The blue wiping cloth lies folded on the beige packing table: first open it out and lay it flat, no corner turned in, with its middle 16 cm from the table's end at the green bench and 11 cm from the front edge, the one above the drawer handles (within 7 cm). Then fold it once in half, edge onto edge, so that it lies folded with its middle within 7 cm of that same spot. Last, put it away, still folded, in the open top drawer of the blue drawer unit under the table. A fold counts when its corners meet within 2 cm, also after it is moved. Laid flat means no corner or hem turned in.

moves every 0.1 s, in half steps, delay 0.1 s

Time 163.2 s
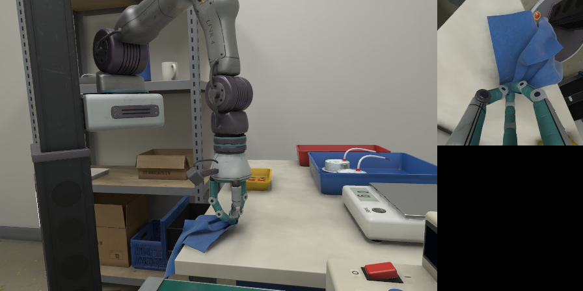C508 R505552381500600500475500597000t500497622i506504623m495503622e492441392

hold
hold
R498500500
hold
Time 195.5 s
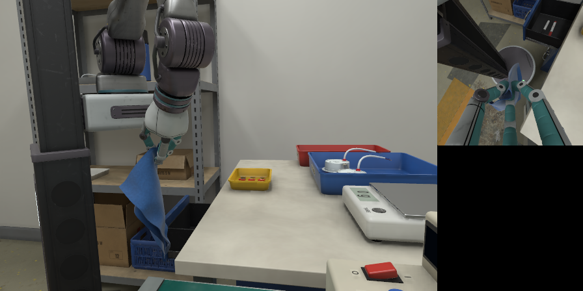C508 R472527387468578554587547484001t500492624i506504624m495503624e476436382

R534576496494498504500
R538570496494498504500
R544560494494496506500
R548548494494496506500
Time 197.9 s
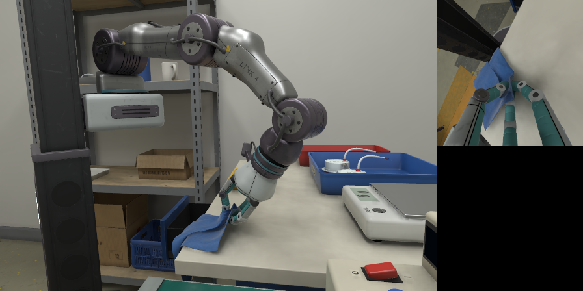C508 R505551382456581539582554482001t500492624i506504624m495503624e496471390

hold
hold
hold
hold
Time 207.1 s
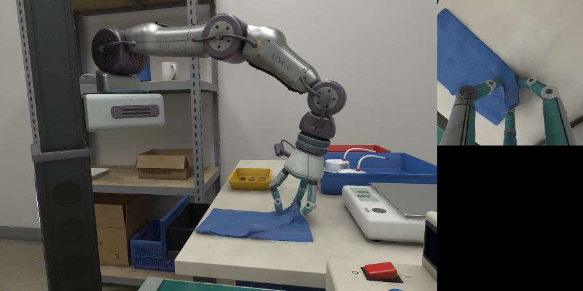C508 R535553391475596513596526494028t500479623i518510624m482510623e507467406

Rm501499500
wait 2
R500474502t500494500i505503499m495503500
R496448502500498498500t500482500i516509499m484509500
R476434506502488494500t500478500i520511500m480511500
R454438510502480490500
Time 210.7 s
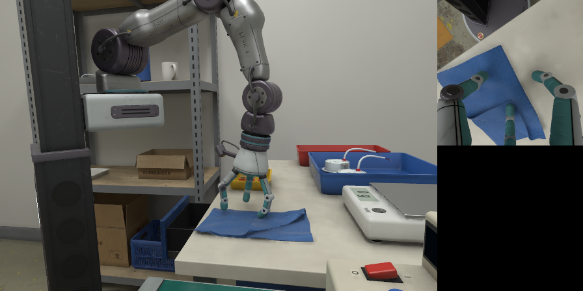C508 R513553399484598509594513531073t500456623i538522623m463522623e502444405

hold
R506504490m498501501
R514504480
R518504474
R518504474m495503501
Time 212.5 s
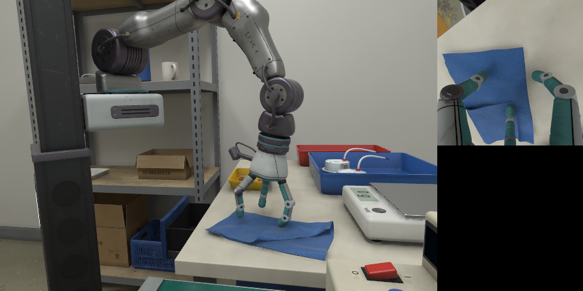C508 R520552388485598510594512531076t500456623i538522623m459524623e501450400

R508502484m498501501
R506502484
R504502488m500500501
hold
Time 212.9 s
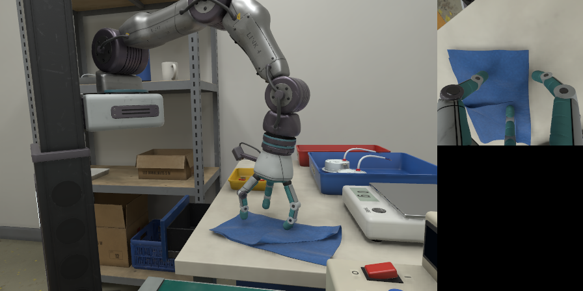C508 R522552385485598510594512531076t500456623i538522623m459524623e501452399

R500502500500500502500m499500500
Rm500500499
hold
R498502504m501500500
R492502514
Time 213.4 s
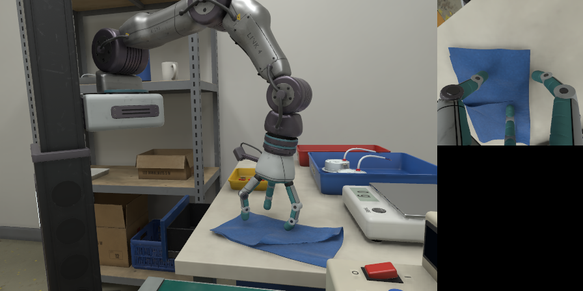C508 R522552385484598511594512531076t500456623i538522623m460523623e501452399

R484502528m502499501
R478504536
R476504538m503498500
R476504538500500502500
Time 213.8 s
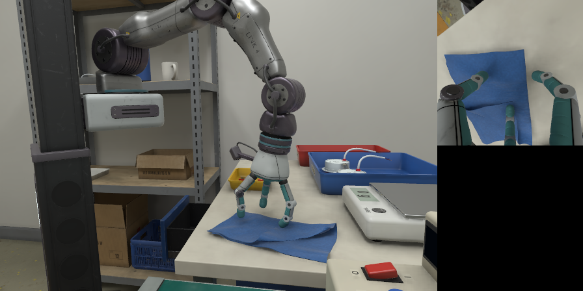C508 R519552390485598510594512531075t500456623i538522623m460523623e502448401

R476504536
R476502536500500502500m502499501
R476500534m502499501
R478496530
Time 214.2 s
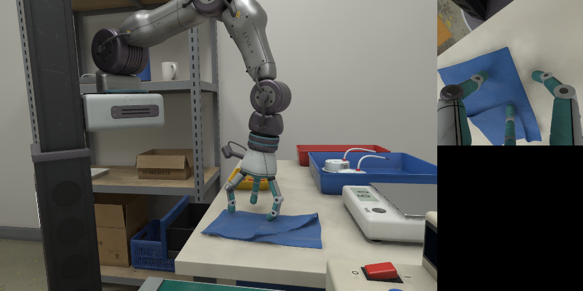C508 R516553396484598509594512531074t500456623i538522623m462522623e502446404

R482486524500500502500
R490474514
R496466504m499500500
R498476500
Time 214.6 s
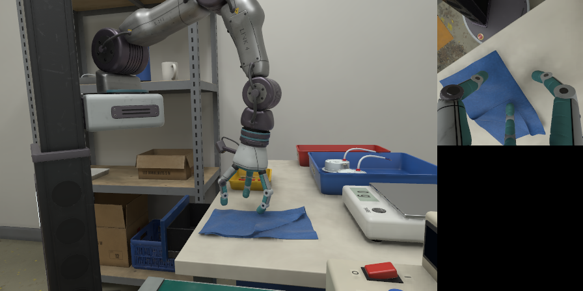C508 R513550401484598509594513531073t500456623i538522623m463521623e502441407

hold
hold
R500500500
Rt500506500i495497500m505497500
R502500498498506500500t500512500i490494500m510494500
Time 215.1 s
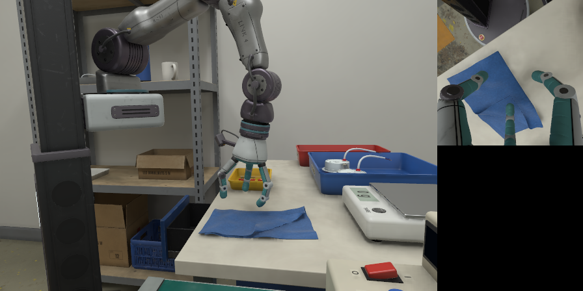C508 R512547401483598509594513531073t500456623i538522623m463522623e501439407

R506502498496514498500t500512500m510494500
R508504496494520496500t500512500i490494500m510494500
R510504496492524494500t500512500i489494500m511494500
R510504494492526494500t500512500i489494500m511494500
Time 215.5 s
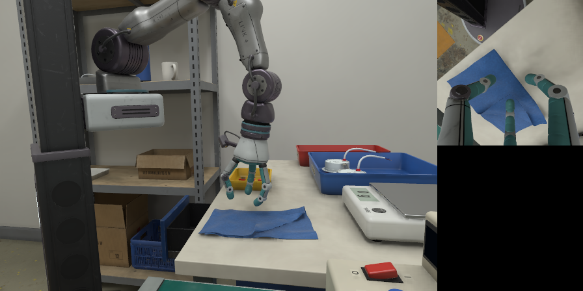C508 R514547400486599507597512521048t500470623i527516624m473515624e501439407

R510504494492526494500t500512500i489493500m511494500
R510504494492526494500t500505499i493496498m507496498
R510504496492526492500t500515494i481489490m519489490
R510504496494526492500t500504498i494496497m506497497
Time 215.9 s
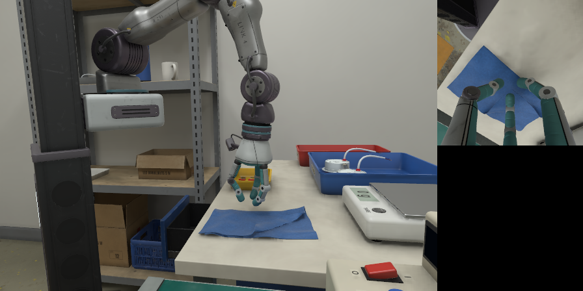C508 R516548399491600505600509502022t500482623i516509623m484509623e501439407

R512504494494528492500t500511495i486492493m514492493
R512504494494528492500t500497502i503502503m497502503
R510504494494526492500t500505499i494497498m506497498
R510504496496526494500t500493504i508505505m492505505
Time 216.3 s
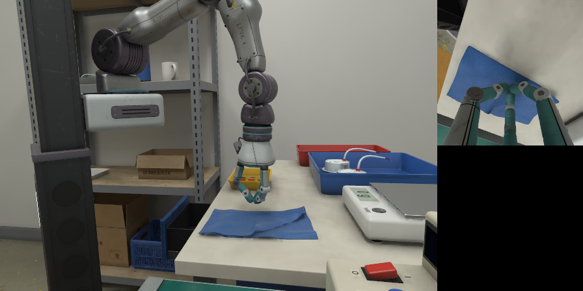C508 R519549398498600501598503482003t500490620i506504619m494504619e502439407

R510504496496526494500
R508502496496520494500
R504500498498514494500
R502500498
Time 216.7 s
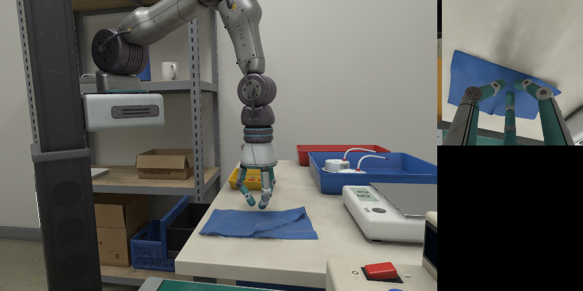C508 R521550397502600499594498467016t500485623i513507623m487507623e502440407

R502500500
R500500500500500500500
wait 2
R500508502
R498518502
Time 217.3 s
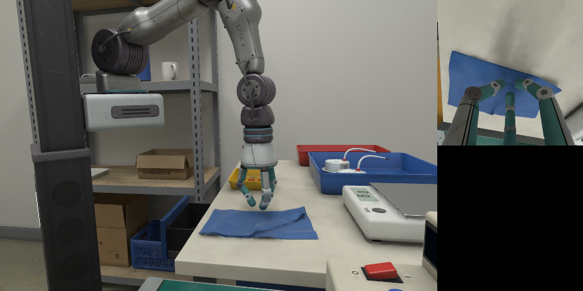C508 R521550397503600499594497465018t500484623i513508623m487508623e502440407

R498524502
R498522500
R500514500
hold
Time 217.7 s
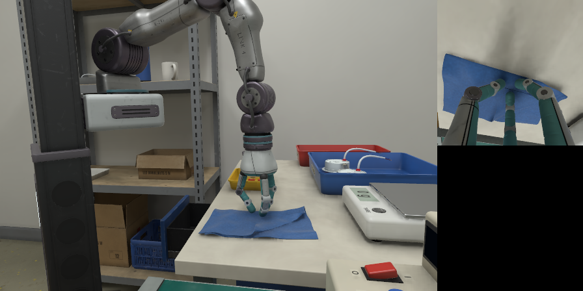C508 R521554397503600499594497465018t500484623i513508623m487508623e503443406

hold
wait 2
R502502500t500486501i512507500m487507501
R504502498t500472500i524514499m475514500
R506504498t500470499i526515498m472516499
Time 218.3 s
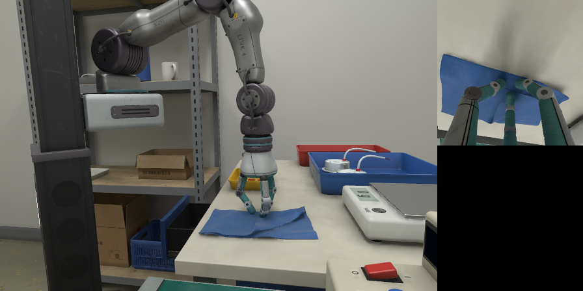C508 R521555397503600499594497465020t500483623i515508623m486508623e503444406

R506504498500500502500t500474497i523513497m475514497
R506504500t500482497i505503499m482510497
R506502498t500495500i497498501m495503500
R506500498t500517500i480489499m520489499
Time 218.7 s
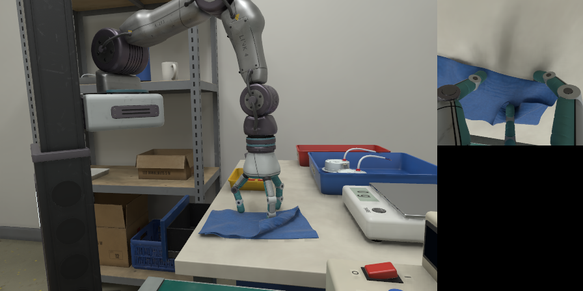C508 R522555396502600499594498465080t500452621i540523621m460523621e503445406

R506500498t500533496i468481491m538478491
R506500500500500502500t500540488i460477479m546473478
R506500500t500529490i471483484m533481483
R504500498t500514497i489493496m513492496
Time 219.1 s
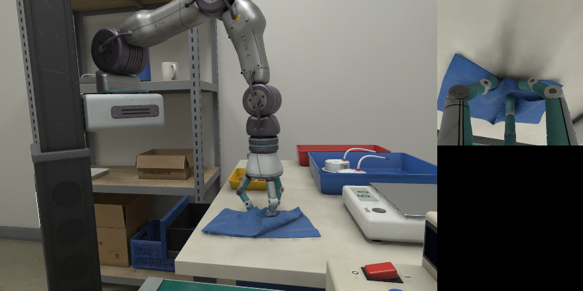C508 R523555396502600499594498465018t500480618i511506616m489507615e503445406

R506500498t500500504i500500504m501499505
R506500498t500497504i503502505m498501506
R506502498t500499503i502501504m499500504
R506502498t500500503i501501504m499500504
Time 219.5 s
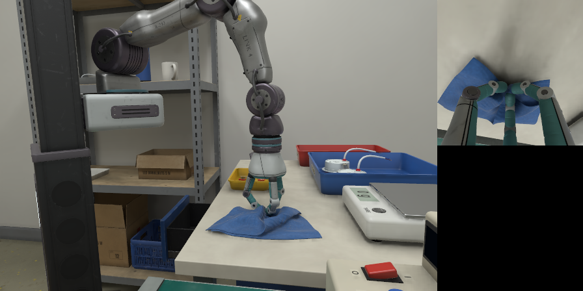C508 R525555395501600499594499465007t500487619i508505617m493504617e504446406

R506500498500500500500t500505500i496498500m504498500
Rt500507498i492495496m507496497
Rt500507498i492496497m506496498
Rt500504500i496498499m503498500
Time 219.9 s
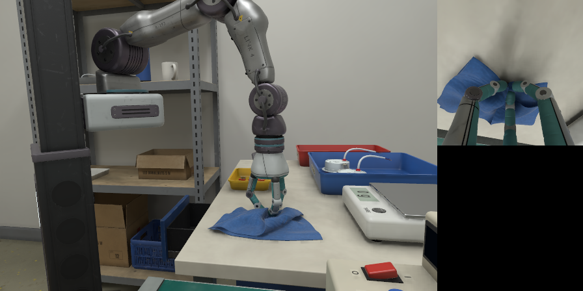C508 R526555395501600499594499465006t500488621i509505620m494504619e504446406

Rt500502500i498499500m501499501
Rt500500501i500500501m499500502
R500502500i501501501m498501502
R500500500t500499501
hold
R498498502m498501501
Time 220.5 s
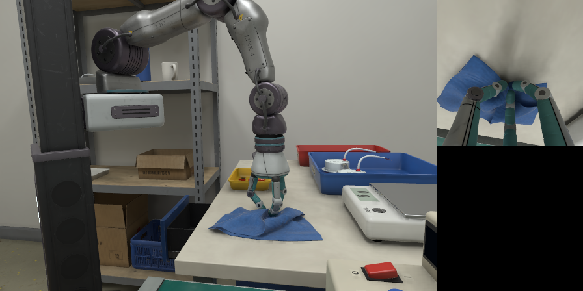C508 R526554395501600499594499465008t500488622i510506622m493504621e504446406

Ri501501500
Ri501501501
R500500500
hold
Rm499501501
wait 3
R500498500
hold
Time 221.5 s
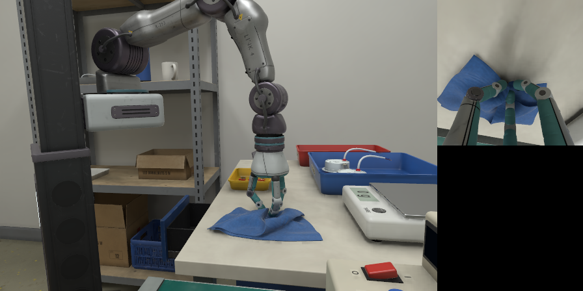C508 R526554395501600499594499465010t500487623i511506623m491505622e504446406

R500496500
hold
R498496502
hold
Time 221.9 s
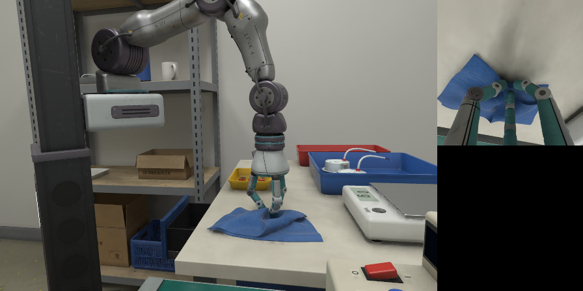C508 R526554395501600499594499465011t500487623i511506623m491505623e503445406

hold
R500496500
hold
hold
hold
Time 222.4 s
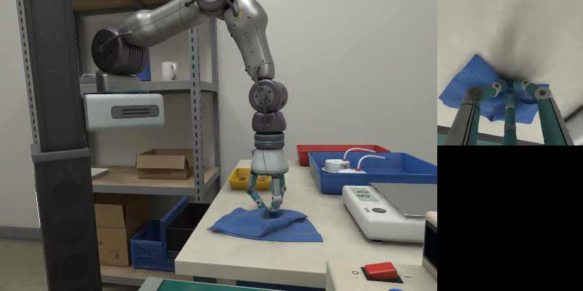C508 R526553395501600499594499465011t500487623i511506623m491505623e503445407

Rt500497501i503501501m497502501
Rt500485502i513507502m486508502
Rt500473501i524514501m475515501
Rt500471500i525515500m473516500
hold
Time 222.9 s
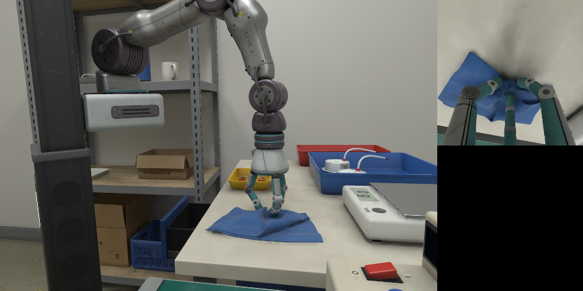C508 R526553395501600499594499465034t500474624i521512625m481511624e503445407

Rt500491499
hold
hold
hold
